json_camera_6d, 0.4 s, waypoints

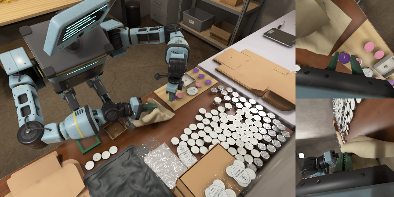R 31 40 867, 92 -8 38, -22 70 68, 3. L 129 -12 965, 1 63 78, 37 -72 58, 36. Base. Camera 789, -2 -65 -76
{"right": {"position": [0.031, 0.040, 0.867], "rotation": [0.324, 0.713, -0.622, -0.220, 0.696, 0.683], "gripper": 0.003}, "left": {"position": [0.129, -0.012, 0.965], "rotation": [-0.929, -0.281, 0.241, 0.370, -0.723, 0.583], "gripper": 0.036}, "base": [0.000, 0.000, 0.000]}

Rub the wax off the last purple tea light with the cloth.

{"right": {"position": [0.031, 0.040, 0.867], "rotation": [0.324, 0.713, -0.622, -0.222, 0.696, 0.683], "gripper": 0.004}, "left": {"position": [0.126, -0.010, 0.945], "rotation": [-0.925, 0.287, -0.248, -0.377, -0.766, 0.521], "gripper": 0.032}, "base": [0.000, 0.000, 0.000]}
